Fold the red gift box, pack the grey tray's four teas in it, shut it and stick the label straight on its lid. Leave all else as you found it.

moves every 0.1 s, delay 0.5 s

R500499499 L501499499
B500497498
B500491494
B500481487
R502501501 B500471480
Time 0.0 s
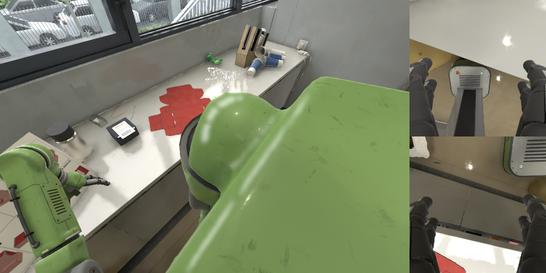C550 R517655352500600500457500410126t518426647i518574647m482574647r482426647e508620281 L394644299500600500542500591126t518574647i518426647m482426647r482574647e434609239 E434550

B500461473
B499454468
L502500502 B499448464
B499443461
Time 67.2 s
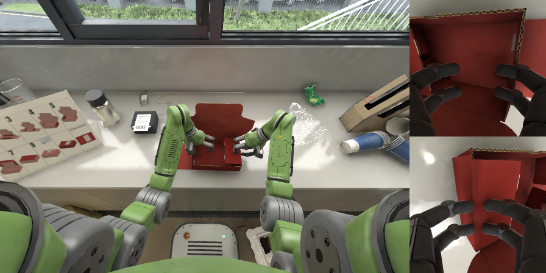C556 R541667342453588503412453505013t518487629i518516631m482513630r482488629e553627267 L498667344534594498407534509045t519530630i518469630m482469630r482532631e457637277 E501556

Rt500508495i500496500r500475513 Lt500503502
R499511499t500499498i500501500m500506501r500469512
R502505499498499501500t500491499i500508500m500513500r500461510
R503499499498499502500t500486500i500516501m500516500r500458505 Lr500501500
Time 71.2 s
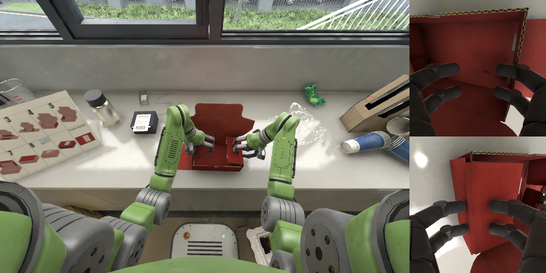C556 R541668340447585503415447504028t518478630i518522629m482522629r482479629e554627265 L498667343534594498406534508045t519530630i518469630m482469630r482531631e457637275 E501556

R497507500500500497500
R497508500500500497500m500497499 Lr500502501
R498507500t500501501
R499505499
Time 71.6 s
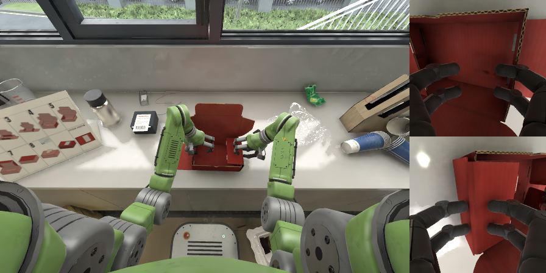C556 R541669340450586503414449505024t518481630i518520629m482520629r482481629e553628265 L498667343534594498406534508044t518529630i518469630m482469630r482531631e457637275 E501556

hold
Lt501504502
hold
hold
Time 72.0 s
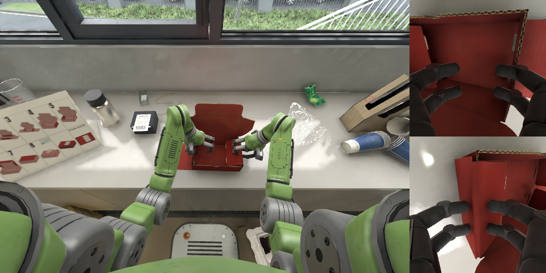C556 R541671340453588503412453505021t518482629i518519629m482519629r482482629e553628264 L498667343534594498406534508044t518529630i518469630m482469630r482531631e457637275 E501556

Rt500501500
hold
R498501499
R497501499m500498500
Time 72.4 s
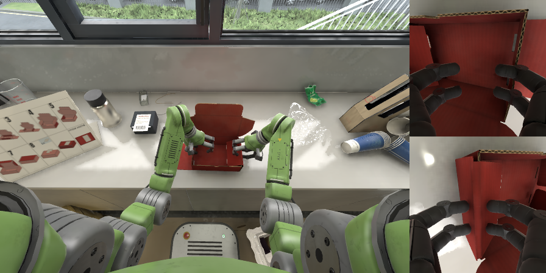C556 R541671340453588503412453505021t518482630i518519629m482519629r482482629e553628264 L498667343534594498406534508045t518530630i518469630m482469630r482531631e457637275 E501556

R497502500500500499500
R497504499500500498500
R498505499500500496500 Lt501503502
R498506500499500494500
R499505500500500495500
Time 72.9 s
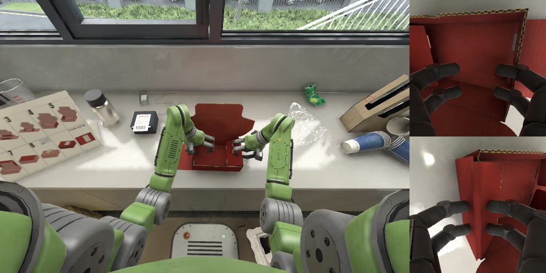C556 R541671340453588503412453505022t518482630i518519629m482519629r482482629e553628264 L498667343534594498406534508045t518530630i518469630m482469630r482531631e457637275 E501556

hold
hold
Rt500501499i500497499m500498499r500502499
Rt500502499i500496499m500497499
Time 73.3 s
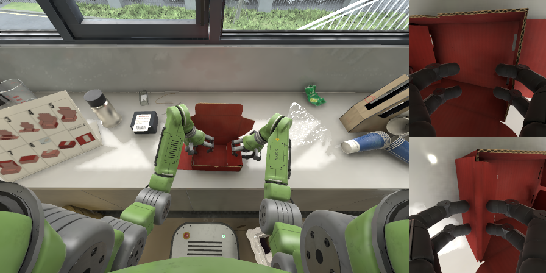C556 R540672340457590503410457505020t518482629i518518628m482519629r482482629e552628264 L498667343534594498406534508045t519530630i518469630m482469630r482531631e457637275 E501556

R499506499499501495500t500505499i500493499m500494499r500505498
R499510499499501489500t500504499i500494499 Lt500502502
R498515499499500484500t500501500i500498500m500498500r500501500
R496518499499500482500t500498500i500503500m500502500r500497501
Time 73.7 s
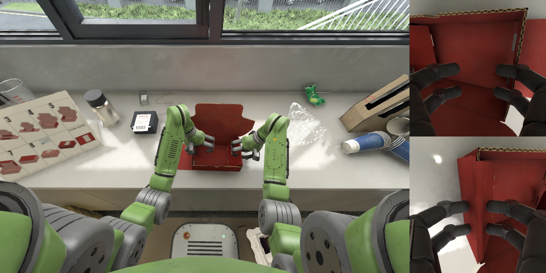C556 R540673340459591503409459505020t518482629i518518628m482518629r482483629e552628264 L498667343534594498406534508045t519530630i518469630m482469630r482531631e457637275 E501556

R496519499499500481500i500503500 Lt500503502
R497518500499500481500t500500501i500500501m500499501r500500501
R500513500500500486500t500509497i500486495m500486495r500513495
R501507500500500492500t500517492i500475487m500475486r500524486
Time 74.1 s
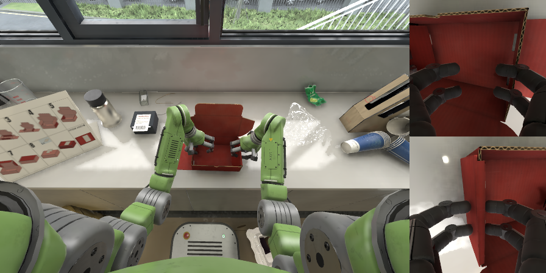C556 R541675340471596502404471505015t518485628i518516628m482516628r482485627e550629264 L498667343534594498406534508044t518530630i518469630m482469630r482531631e457637276 E501556

R503506499t500521487i500470480m500469479r500529480
R502506499500500499500t500519488i500475483m500474482r500527481 Lt501504502
R501504499500500499500t500517490i500479488m500479487r500525484
R502505499500500498500
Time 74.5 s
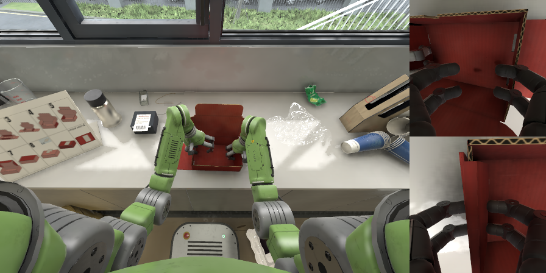C556 R540682340495600500400495506020t518483629i518519629m482519629r482483629e547629264 L498667343534594498406534508044t518529630i518469630m482469630r482531631e457637275 E501556

Rr500525483 Lr500503502
Ri500478486m500477485
hold
hold
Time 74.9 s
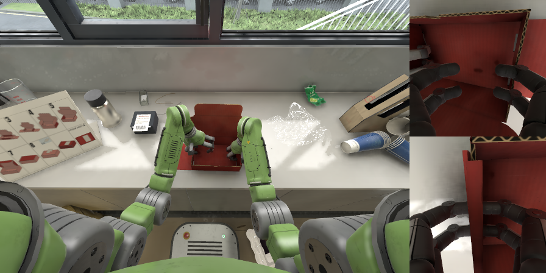C556 R541683340499600500400499506006t518489627i518510625m482510626r482489627e547630264 L498667343535594498407535508045t518530630i518469630m482469630r482531630e457637276 E501556

L487493496498497498500
L473478497498496500500
L457479500500497503500t500501501r500500501
Ri500477485m500476484 L447493501500499508500t500499499r500498499
L441505501499499510500
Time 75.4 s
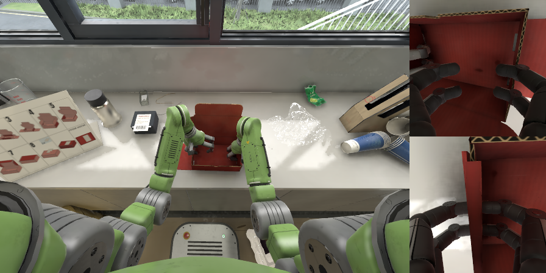C556 R542682340500600501400500506005t518489628i518510626m482510627r482489628e547630264 L498667343535594498407535508045t518530630i518469630m482469630r482531631e457637276 E501556

L440509502500500510500
L444518502500500510500t500499499r500499499
L450529502500500511500
L464543501500500509500
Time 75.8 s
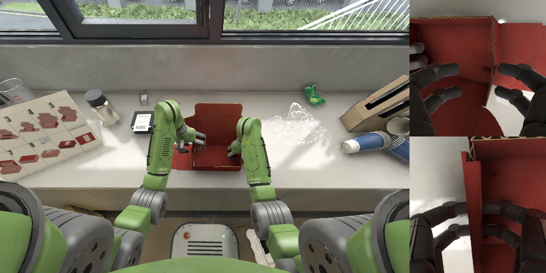C556 R542682340500600501400500505005t518489628i518510626m482511627r482489628e547630264 L482661343529596499405529505047t519533632i518469630m482469630r482533632e454633274 E501556

L477549500500500507500
L490535499
L497515500
L500502500501500501500
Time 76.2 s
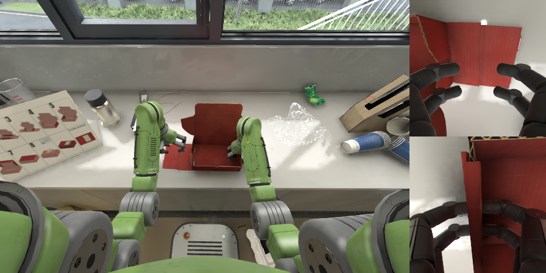C556 R542682340500600501400500505005t518489628i518510626m482511627r482489628e547630264 L459668344516599499401516505046t519531631i518469630m482469630r482531631e450632272 E501556

hold
L501501500
L502505501501500502500
L504508501501499502500
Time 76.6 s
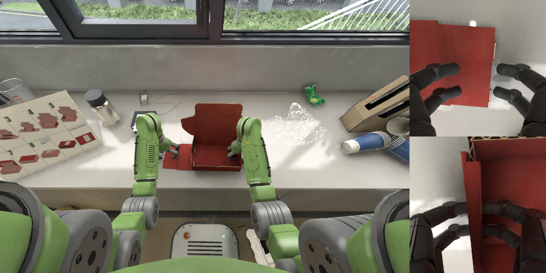C556 R542682340500600501400500505005t518489628i518510626m482511627r482489628e547630263 L453682344511599498401511505046t519531630i518469630m482469630r482531631e449638270 E501556

L507506501
L508503500
L506500500
L505499499500500498500
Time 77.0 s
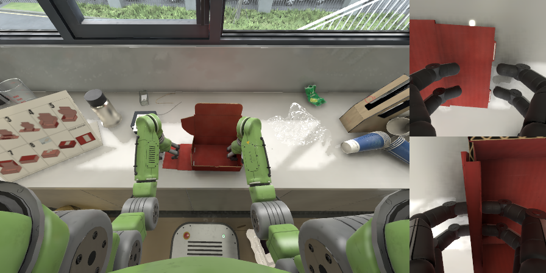C556 R542682340500600501400500505005t518489628i518510626m482511627r482489628e547630264 L453683344509600499401509505046t519531630i518469630m482469630r482531631e449638270 E501556

L503495500500500494500t499498500
L502491500500500489500
L503486500500500485500t499496499
R501507499 L504482499499500484500r500497499
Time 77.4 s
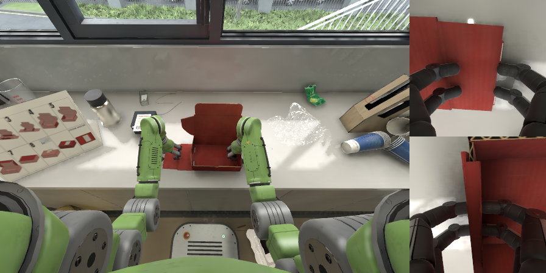C556 R542682340500600501400500505005t518489628i518510626m482511627r482489628e547630264 L455684344508600500400508504047t519533631i518469630m482469630r482532631e450639269 E501556

L508478499499500485500t500495498
L513475499499500488500t500494498r500496499
L519475499t500493498r500495499
L526477499500501497500
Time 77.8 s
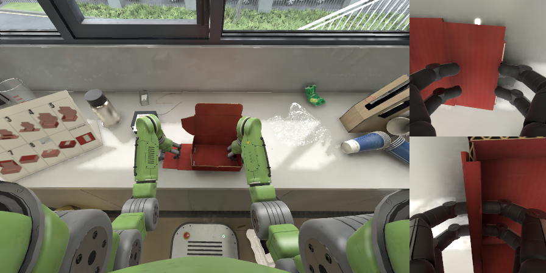C556 R542682340500600501400500505005t518489628i518510626m482510627r482489628e547630264 L456681344521598500402521504049t518534632i518469630m482469630r482533631e448638270 E501556

L532482499t501493499r500496500
Re500503499 L530486499e507494501
L508490499499500499500
L481494500t500502501r500501501
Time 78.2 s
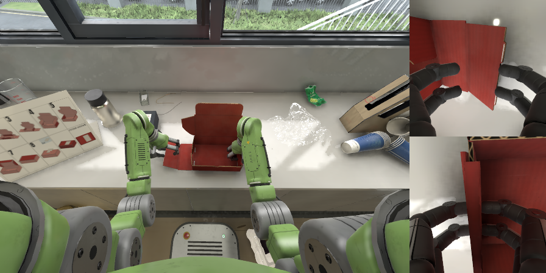C556 R543682340500600501400500505005t518489628i518510626m482510627r482489628e548630264 L460671344535594500406535504048t518533630i518469630m482469630r482532630e447636272 E501556

L465510501t500504501r500502500
L464527501t500504501r500502500
L474542501500500504500r500502500
L485545501500500507500
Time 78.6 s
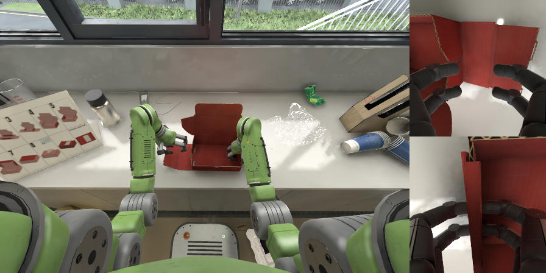C556 R542683340500600501400500505005t518489628i518510626m482511627r482489628e547631264 L468665344536593499407536505041t519526629i518469630m482469630r482528630e448634272 E501556

L495531501500500506500
L499512500
hold
hold
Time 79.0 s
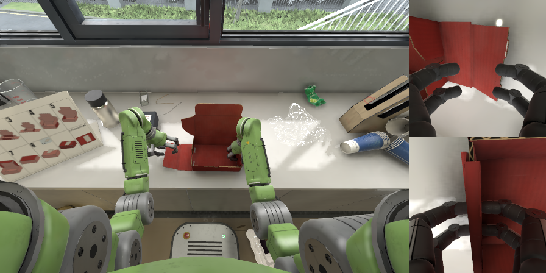C556 R542683340500600501400500505005t518489628i518510626m482510627r482489628e547631264 L455675344535594499407535504045t519530630i518469630m482469630r482530630e445636272 E501556

hold
hold
L516501500
L529498499500500498500
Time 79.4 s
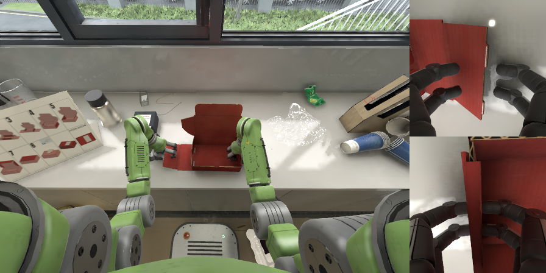C556 R542683340500600501400500505005t518489628i518510626m482510627r482489628e547631264 L453682344531595499405531504045t519531630i518469630m482469630r482531630e446638271 E501556

L529483499500500495500
L521466500500500492500
L521455500500500492500
L527453500500500493500
L535457499500500495500
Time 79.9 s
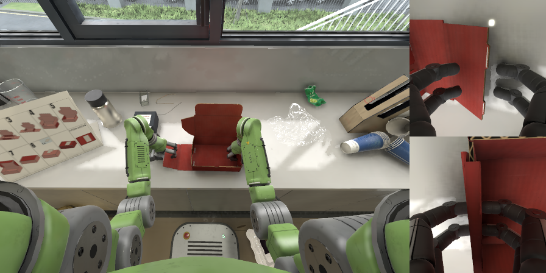C556 R542683340500600501400500505005t518489628i518510626m482510627r482489628e547631264 L457683344531595499405531504046t519531630i518469630m482469630r482531630e447638270 E501556

L540464499499500497500
Re500503499 L545474499499500498500e511485505
L547482499
L545490499
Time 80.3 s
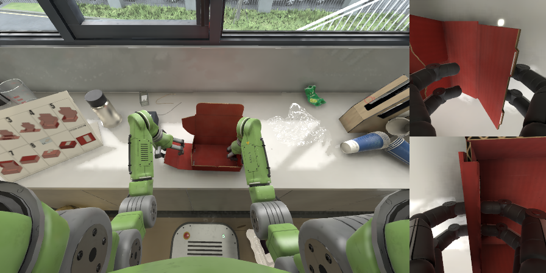C556 R542683340500600501400500505005t518489628i518510626m482510627r482489628e547631264 L467669344539592499408539504046t519531630i518469630m482469630r482532630e448635272 E501556

Rt500513492i500482490m500482489r500520487 L537495499501500499500t499499500
R501506500499500500500t500504498i500493497m500493497r500508497 L514488500507497499500
R500505500t500499500i500499500m500499500r500500501 L489479501514494499500t500500501i500502500m500503500r500498500
R500505501499499500500t500498500i500501500m500501500r500499500 L465480500515493499500i500508500m500508500r500492500
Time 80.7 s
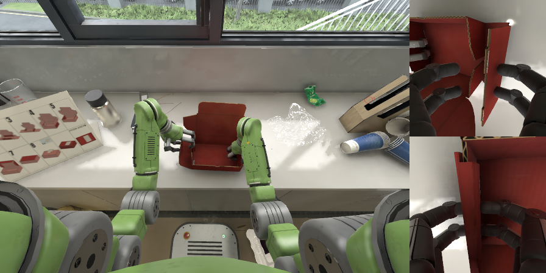C556 R542684340500600501400500505005t518489628i518510626m482510627r482489628e547632264 L483656343543591499410543504047t519532631i518469630m482469630r482532630e452631274 E501556

R499501501t500499500i500499500m500499500r500499500 L451489500512494498500t501501500i500512500m500512500r500488500
R499484500i500501500m500501500 L439503501505497498500i500512500m500512500r500488500
R499467500t500496500i500504500m500504500r500497500 L433514501499500498500t500498499i500502499m500502499r500498499
R500458499501500502500t500488502i500513502m500513502r500489501 L431523501495502499500t500488496i500510494m500511494r500490494
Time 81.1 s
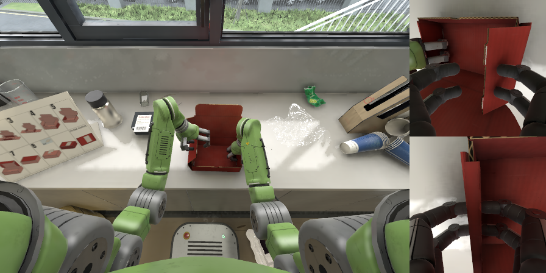C556 R542684340500600501400500505005t518489628i518510627m482510627r482489628e547632264 L493652343543590506410543504046t518531631i518469630m482469630r482531630e454633272 E501556

R498459499500500504500t500481502i500521503m500521502r500481501 L436530501493504499500t500496500i500504500m500503500r500496500
R491467499500500511500t501485503i500516503m500516503r500484502 L457544501489506500500t500493501i500503502r500497502
R483477500500499517500t501492502r500491501 L480553500486507501500t500495502r500500503
R477486500500500522500 L496538499489505502500t500494500
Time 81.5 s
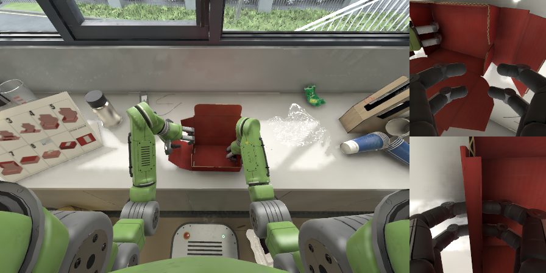C556 R542681340500600500400500505008t518487629i518511627m482512627r482487629e546630264 L473649343545587520411545504036t519532631i518480630m482481630r482520630e447635266 E501556

R475491501500500522500 L500515499t500494500
R484502499500500515500t500501498 Lt500495498i500507497m500507497r500493497
R494512498 L500499498500500500500t500489494i500517490m500517491r500483491
R499518498500500502500 Lt500487492i500520487m500520488r500480488
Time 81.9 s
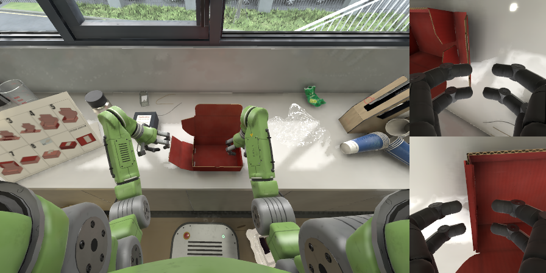C556 R539666340490599501401490504045t518469631i518529630m482530630r482471630e548626266 L452664344547588506412547504023t519524631i518484630m482485630r482516630e442633271 E501556

R500520499 L500500499t500501502i500494503m500493503r500506503
R499519499t500498502
Rt500497505
R499512499t499496505r500498501 Lr500505502
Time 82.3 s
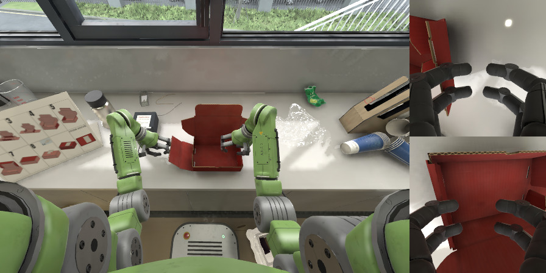C556 R530665340467594501406467504047t519468631i518531630m482531631r482469630e549629265 L451670344546589499411546504013t519516630i518487629m482488629r482512629e442633272 E501556

R499508498t499496506
R499507499t499495506r500498502
Rr500498501
Rr500499500
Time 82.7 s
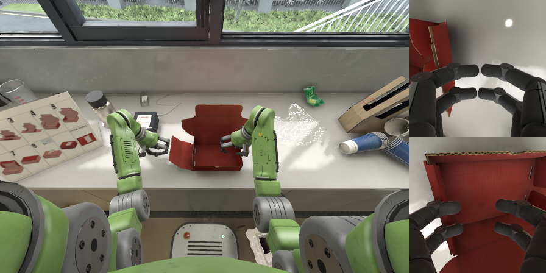C556 R531667343469595502405469504044t519471627i518531630m482531631r482471630e549629268 L451670345547589499412547504010t519514630i518488629m482487629r482512629e442633274 E501556

Rt500496504r500500499
L503500501
Rr500501500 L520498499500499500500
L538495497500498500500
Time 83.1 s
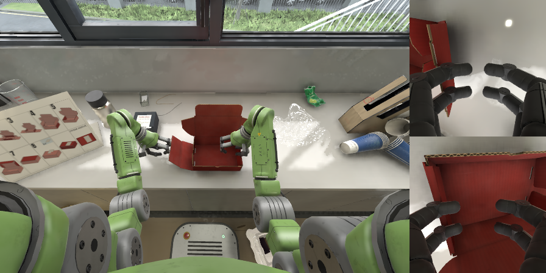C556 R530666341469595501405469505045t518470630i518531630m482531631r482469631e549629267 L451670344546589498412547504014t519515630i518485630m482484630r482515630e442633274 E501556

L551492497
L555491499500499500500m500500501
L557495501
L554499501
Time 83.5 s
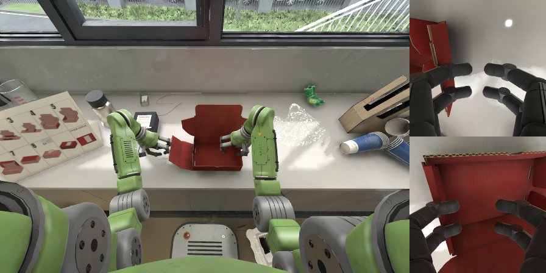C556 R530666342469595501405469505046t518469631i518531630m482531631r482468630e549629268 L452670344546589499412547504014t519515630i518485630m482484630r482515630e443633273 E501556

Rt500496502 L540504501
L524506501
L511508500
L506509500i500497502
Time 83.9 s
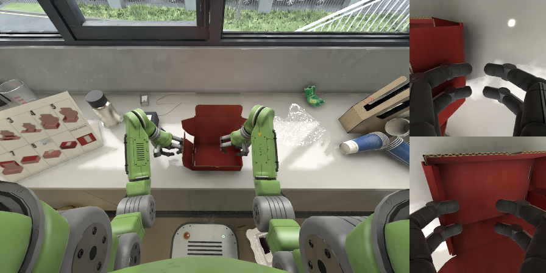C556 R530666342469595501405469505046t518469631i518531630m482531631r482469631e549629268 L472667343546589500411546502014t519515630i518485630m482484630r482515630e449636271 E501556

L502504500i500496503m500496503
L498498500i500495504m500495504
Rt499497502 L493495500i500494505m500494505
L489494500i500494504
